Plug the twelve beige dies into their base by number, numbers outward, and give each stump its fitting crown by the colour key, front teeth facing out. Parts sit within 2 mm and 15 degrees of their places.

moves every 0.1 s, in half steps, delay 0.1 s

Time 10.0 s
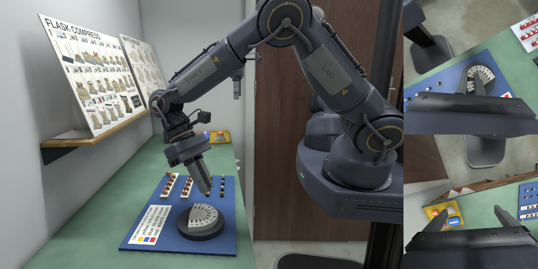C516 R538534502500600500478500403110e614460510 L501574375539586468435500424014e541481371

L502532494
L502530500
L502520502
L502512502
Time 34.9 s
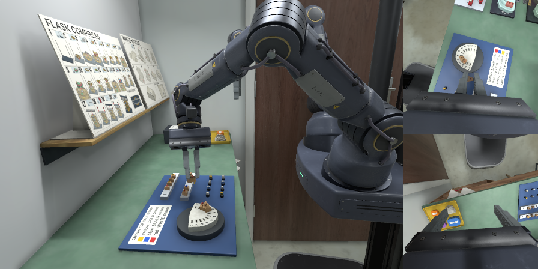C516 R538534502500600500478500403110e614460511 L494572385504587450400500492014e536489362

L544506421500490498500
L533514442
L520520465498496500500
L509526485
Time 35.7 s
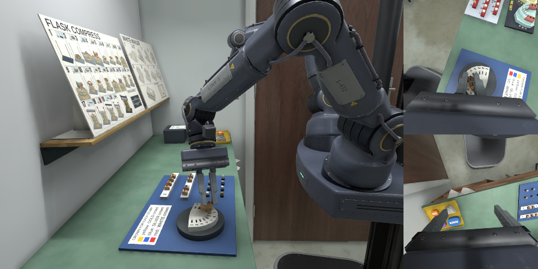C516 R538534502500600500478500403110e614460510 L502580368507587450401500486014e544486351

hold
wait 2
L502500502
L502502504502500502500
L502504504
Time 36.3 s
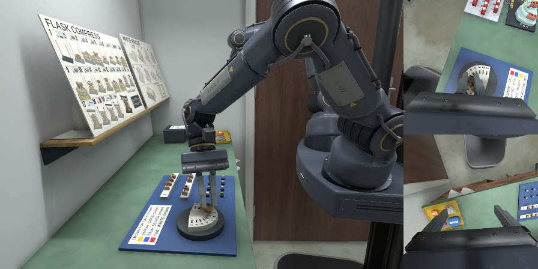C516 R538534502500600500478500403110e614460510 L502581369507587451401500486014e543487351

L502504502
L500504500
L500502500
L502502500
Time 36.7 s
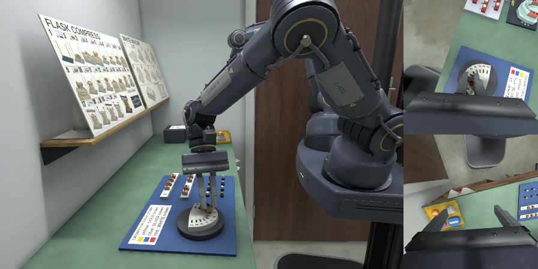C516 R538534502500600500478500403110e614460510 L502582369507587451401500486014e543487351

L504504500
L504506500
L502508500
L502514500e490516495
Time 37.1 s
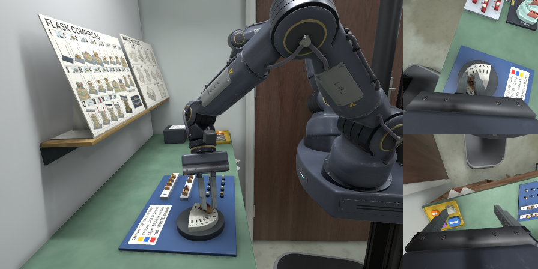C516 R538534502500600500478500403110e614460510 L502583369506587451401499486014e543487351

L502520500
L502518500
hold
hold
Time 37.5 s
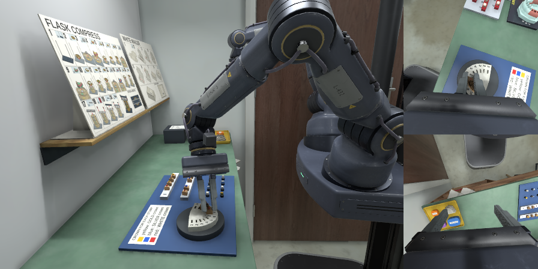C516 R538534502500600500478500403110e614460510 L502584369506587450401499486014e541489351

L502506500502500498510
L502498500502500498506
L502496500502500500500
hold
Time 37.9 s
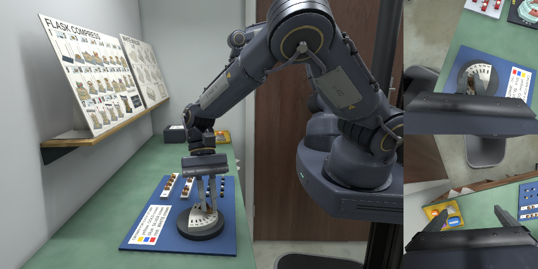C516 R538534502500600500478500403110e614461511 L502584369507587451401500486014e541489351

hold
hold
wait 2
L502492498
L502484498
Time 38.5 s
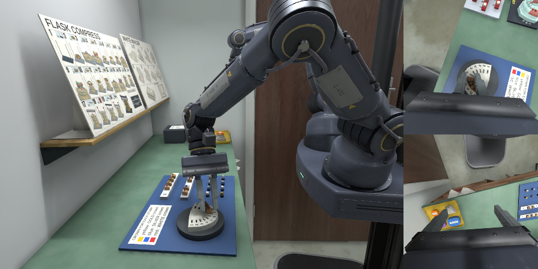C516 R538534502500600500478500403110e614461510 L502584369507587451401500486020e542488351

L502474500
L500468504
L493468518500504500500
L480472537500510500500
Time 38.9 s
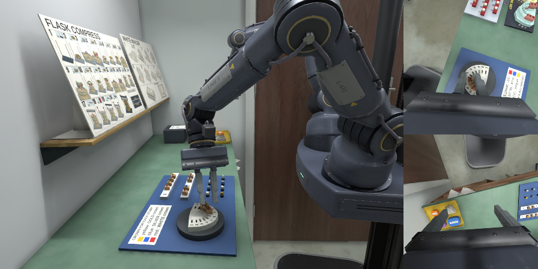C516 R538534502500600500478500403110e614460510 L502578370507587451401500486020e544486351

L462484568500516500500
L445494593498522500500
L440510604498526500500
L444522599500526500500e444550565
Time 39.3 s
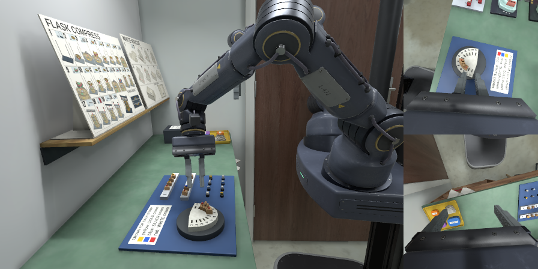C516 R538534502500600500478500403110e614461510 L492576385501587450400500499020e538488359

L458532574500518502500e455548551
L474534544500512502500
L489530519
L498522506
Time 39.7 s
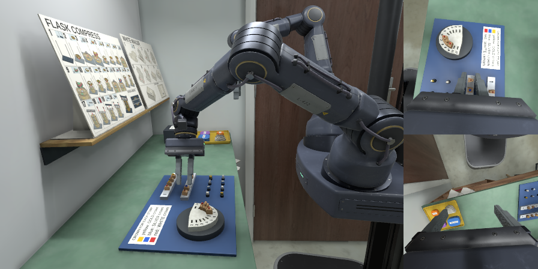C516 R538534502500600500478500403110e615460510 L484583399495587450401500511020e529497370

L502512500
hold
hold
hold
L502508498
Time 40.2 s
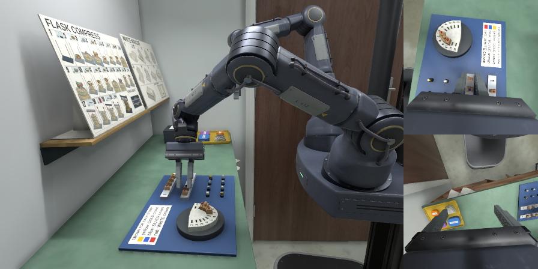C516 R538534502500600500478500403110e615460510 L484585399494587450401500512020e527499371

L502516498
L502516498
L500510500500500500480
L502504500
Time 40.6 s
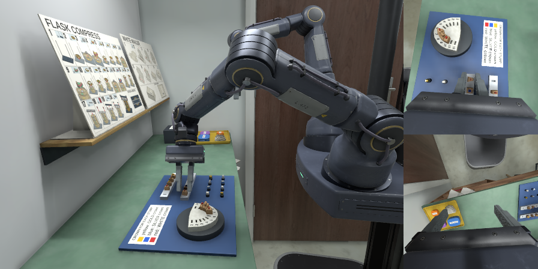C516 R538534502500600500478500403110e615461510 L484588399494587450401500512020e527500371

hold
hold
hold
L502488500
L502476500
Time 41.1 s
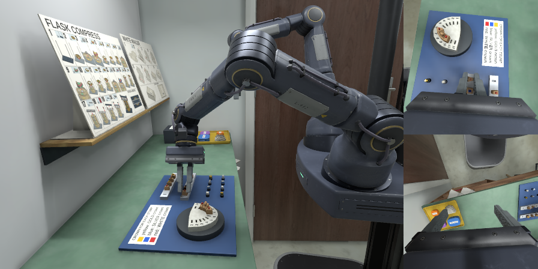C516 R538534502500600500478500403110e615461510 L484588399494587450401500512014e527501371

L502460500
L502450496
L509450481500504500500
L522456459500508500500
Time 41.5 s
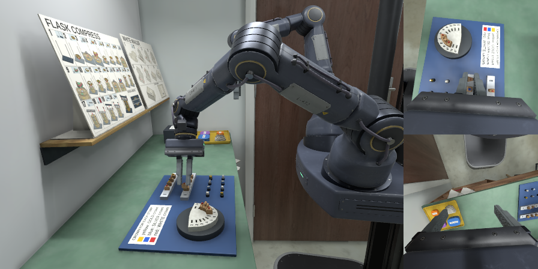C516 R538534502500600500478500403110e615460510 L484581399494587451401500512014e529497370

L540462424500516500500e552454433
L552468397500522500500e573444414
L558482387500524500500e587444417
L556496393500524500500e586450433
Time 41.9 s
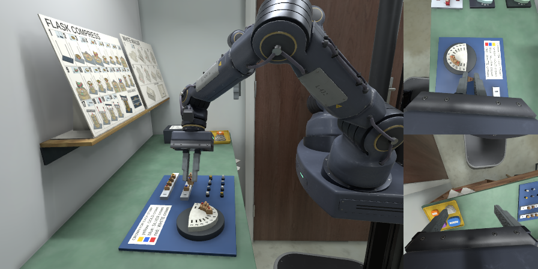C516 R538534502500600500478500403110e615460510 L491573385489587451403500522014e540486357

L544512421500518498500
L529520450500510500500
L513528477498504500500
L504530492
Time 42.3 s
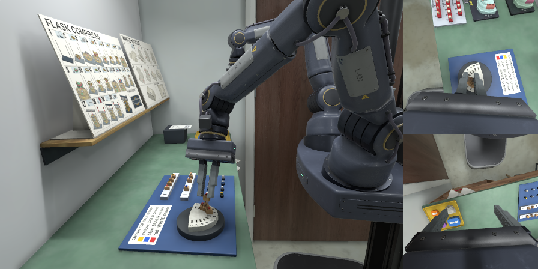C516 R538534502500600500478500403110e614460510 L500575367482587454406500535014e554479347

L502530500
L502522502
L502510502
hold
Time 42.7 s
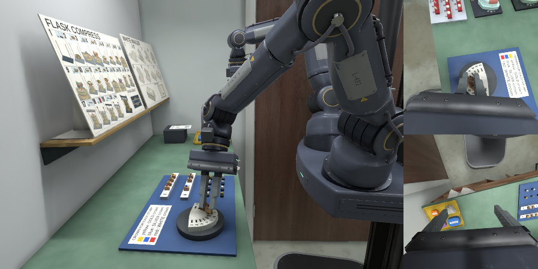C516 R538534502500600500478500403110e614460511 L501581366482586453407500536014e551482347

hold
L502500502502500500500
L502502504
L502504502502500500500
L502504502
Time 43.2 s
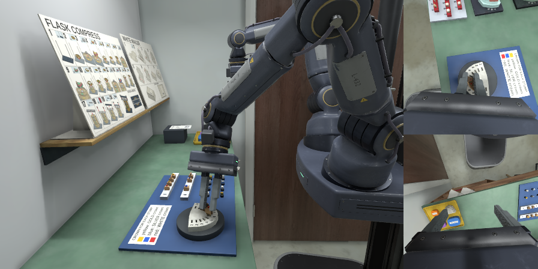C516 R538534502500600500478500403110e614460510 L501582367482587454407500536014e550482347

L502504500
L502504502
L502504500
L502504498
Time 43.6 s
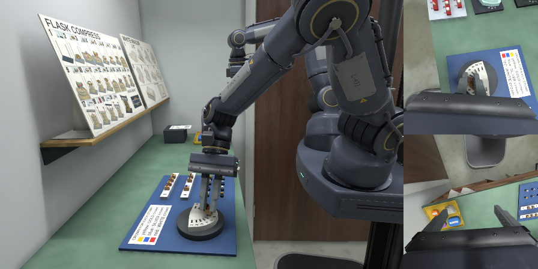C516 R538534502500600500478500403110e614460510 L501582367482587454407500536014e550482347

L502506498
L502508500
L502516500
L502522500
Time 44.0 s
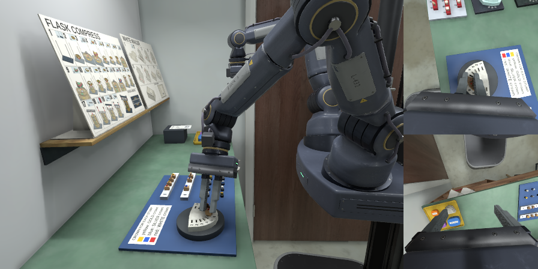C516 R538534502500600500478500403110e614460510 L501583367482587454407500536014e550483347

L502518500
hold
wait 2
L502506500502502498510
L502500500502502498506
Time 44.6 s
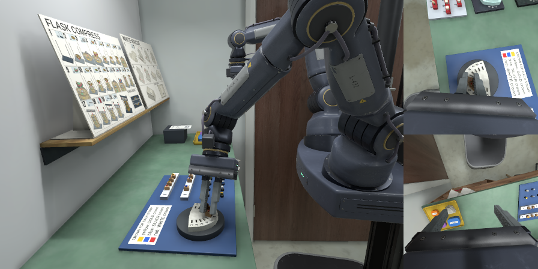C516 R538534502500600500478500403110e614460511 L501584367482586453407500536014e549483347

L502498500
L502498500502500500500
hold
hold
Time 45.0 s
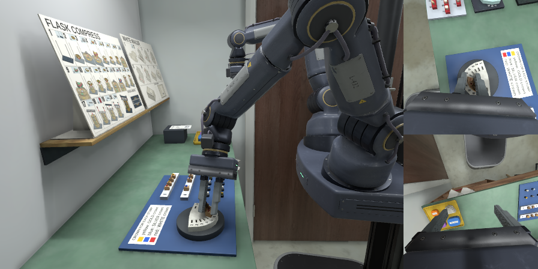C516 R538534502500600500478500403110e614460510 L501584367482587454407500536020e549483347

L502498500
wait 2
L502492500
L502484500
L502474500
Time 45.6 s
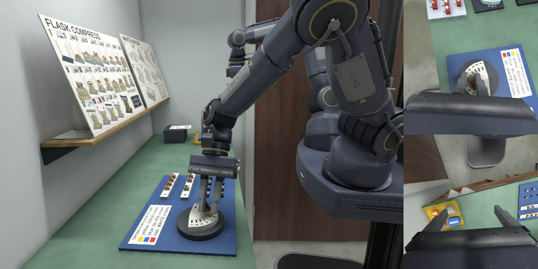C516 R538534502500600500478500403110e614460511 L501583367482587454407500536020e550483347

L500468502
L493468514500498500500
L482472529500494500500e485508511
L467482554500490500500e457526524
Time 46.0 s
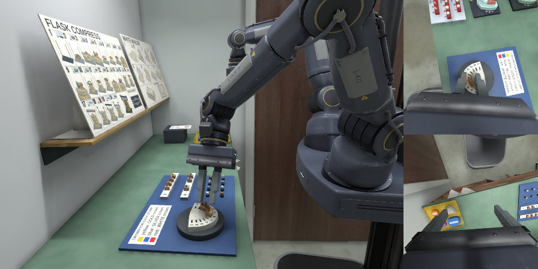C516 R538534502500600500478500403110e614460510 L500577369483587454406500535020e552480348

L452490577498488500500e434538544
L441496595498486500500e422548565
L436502604500484502500e420554579
L430506610500482502500e423562593
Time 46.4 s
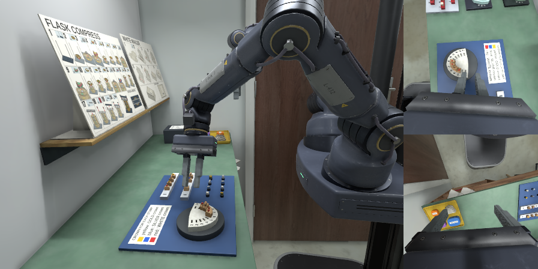C516 R538534502500600500478500403110e614461510 L489575385487587452404501526020e540487356

L432510610500482500500e432566600
L439516598500486500500e445564597
L447522585500488502500e457562593
L463526558498490502500e472552570
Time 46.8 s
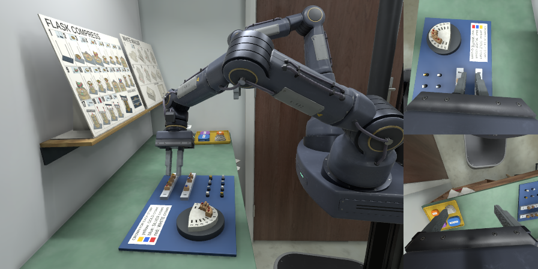C516 R538534502500600500478500403110e615461510 L475578407494587451401501515020e526500376

L478528535
L489526515500498502500
L496522504
hold
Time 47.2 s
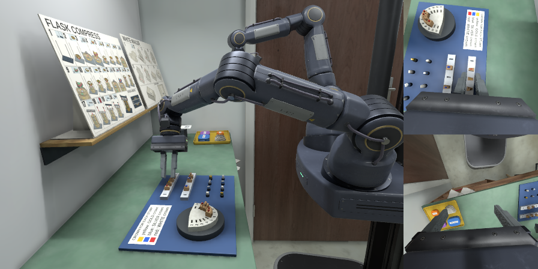C516 R538534502500600500478500403110e615460510 L471584414495586450401501511020e522509386

L502502498
hold
hold
L502506498
L502514500
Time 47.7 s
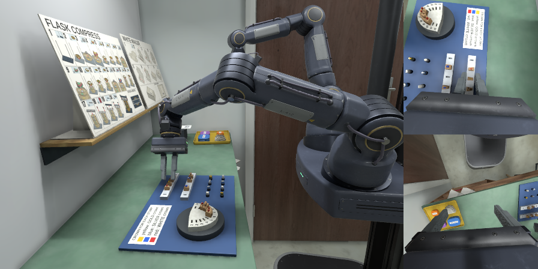C516 R538534502500600500478500403110e615460511 L471585414495587450401500511020e522509387

L502516500500502500500
L500512500500502500480
hold
hold
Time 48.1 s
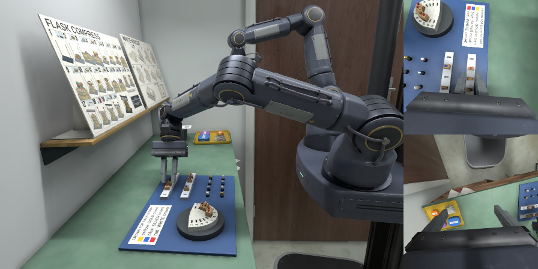C516 R538534502500600500478500403110e615460511 L470588414494587450401500512020e521511387

hold
hold
L502488498
L502476498
L502460500
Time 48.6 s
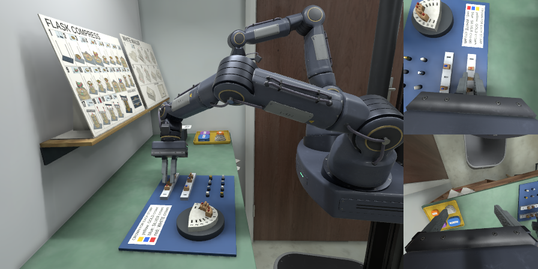C516 R538534502500600500478500403110e615460510 L470588414495587450401500512014e521510387

L504450498500498502500
L509452489500488502500
L519460475500476500500
L533468454500454498500e504492470
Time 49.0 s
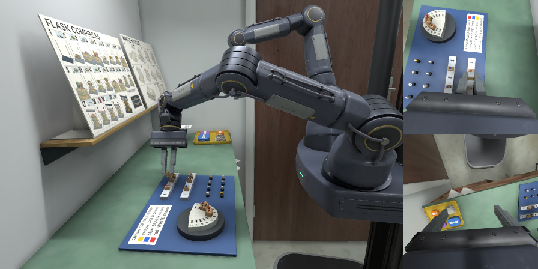C516 R538534502500600500478500403110e615460510 L471580414494587450401499510014e523505386

L546472435500434500500
L556480421500420500500
L561484414500412500500
L563490410500408498500
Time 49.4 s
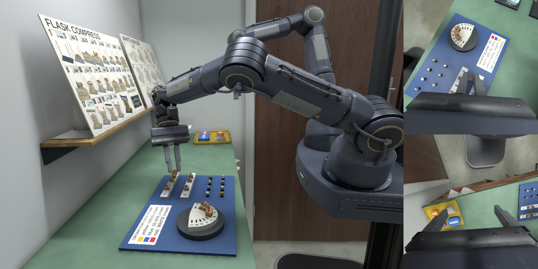C516 R538534502500600500478500403110e615460510 L480573401516587453406499466014e525502377

L561494412500408498500e527486414
L554500425500418500500e530488420
L546506435500430500500
L535514454500450500500
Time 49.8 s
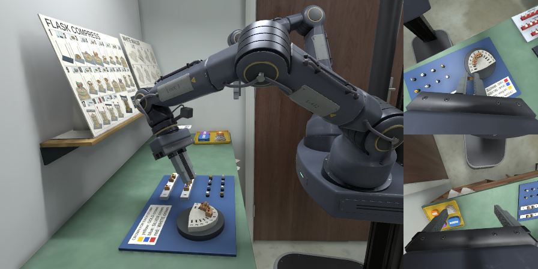C516 R538534502500600500478500403110e615460510 L492572383542587473446500416014e531498360

L520520473500470500500
L509528489500486500500
L504532496
L502528500
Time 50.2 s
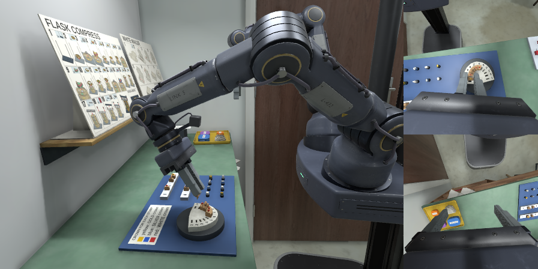C516 R538534502500600500478500403110e614460511 L497577377547587485469500405014e534497353

L502520500
L502510500
hold
hold
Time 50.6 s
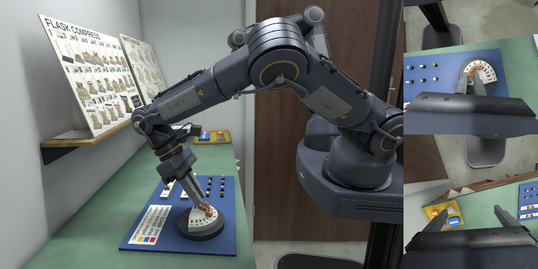C516 R538534502500600500478500403110e614460510 L497581376547587485469500405014e533499352

hold
L504500502
L506502500500500498500
L504504500
L502506500
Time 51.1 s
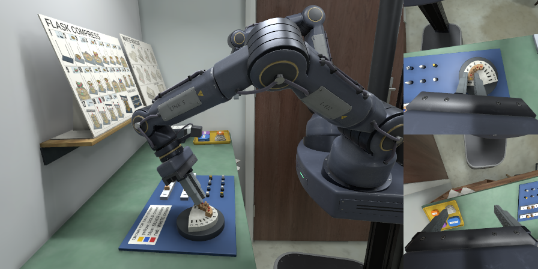C516 R538534502500600500478500403110e615460510 L497582376548586485469500405014e533500352

L502504500
L502504498
L502504500
L502506502
L502508502
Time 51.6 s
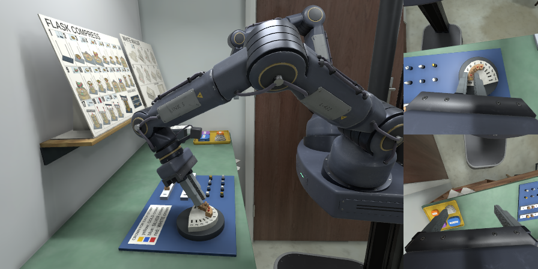C516 R538534502500600500478500403110e614460510 L497583377548586484469500405014e532500353

L502510500
L502516500
L502522500
L502520500
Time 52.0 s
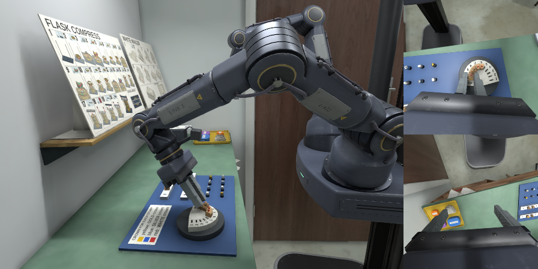C516 R538534502500600500478500403110e614460510 L497584377548586484469500405014e532501353

hold
hold
L502508500502500502510
L502500500502500502506
L502498500
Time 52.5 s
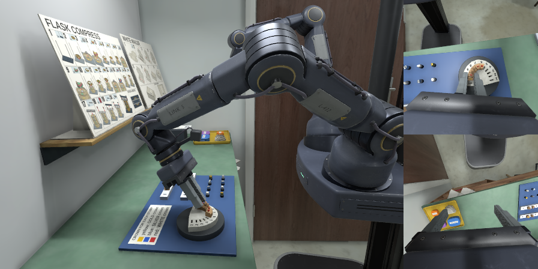C516 R538534502500600500478500403110e614461511 L497584377549586484469500405014e532501353

hold
hold
hold
hold
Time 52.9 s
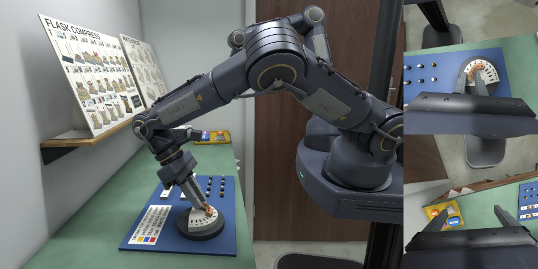C516 R538534502500600500478500403110e615461510 L497584377548586485469500405020e532501353

hold
L502492500
L502484500
L502474500
L500470502500502500500e504494500
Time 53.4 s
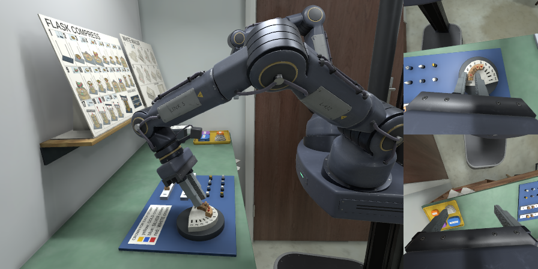C516 R538534502500600500478500403110e615460510 L497582376548586485469500405020e533500353

L495468512500510500500e498498508
L487472527500524500500
L473480552500546500500
L460488570500564500500
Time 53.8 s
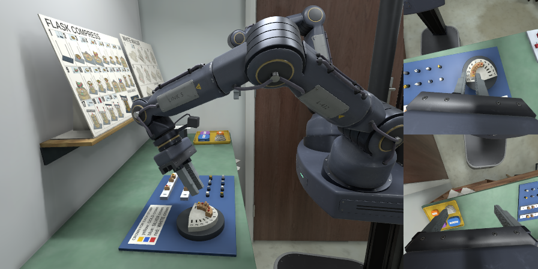C516 R538534502500600500478500403110e615461510 L495576380546586479458500409020e533499355

L451496589500578500500
L445502597500588502500
L442504601500592502500
L442506599500588502500e479528587
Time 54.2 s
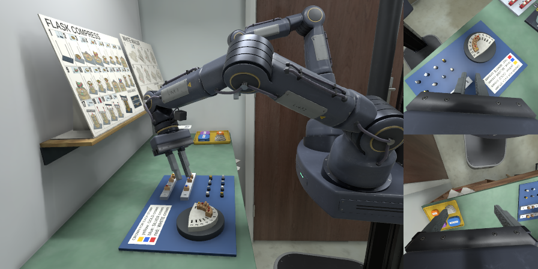C516 R538534502500600500478500403110e615461510 L484576399527587458415501448020e526502372

L447512591500580502500
L454518581500572502500
L467524556500550502500
L480528535502532500500
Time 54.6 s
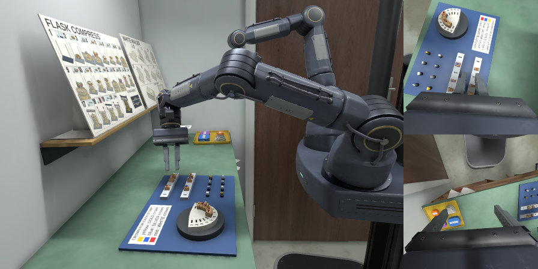C516 R538534502500600500478500403110e615460510 L473579417500586450400500500020e523507388

L491526515502514500500
L498520504
L502510500500500502500
L502502498
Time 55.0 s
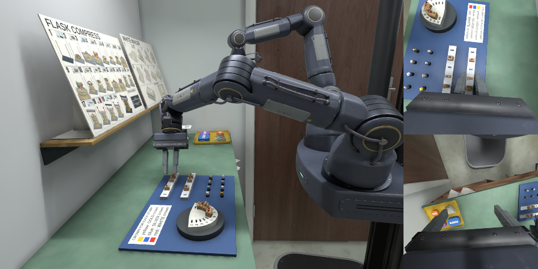C516 R538534502500600500478500403110e615460510 L471584421496587450400500510020e522510392

hold
hold
L502510498500502500500
L502522496
L502524496500502500500
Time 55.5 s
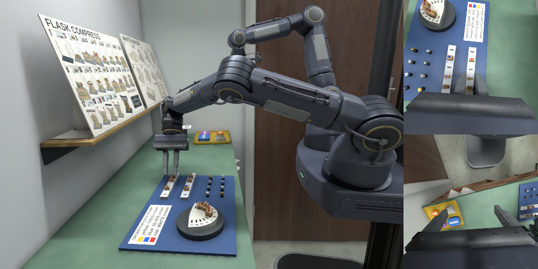C516 R538534502500600500478500403110e615460510 L471585421495587450401500510020e522510392

L502516498500502500480
hold
hold
hold
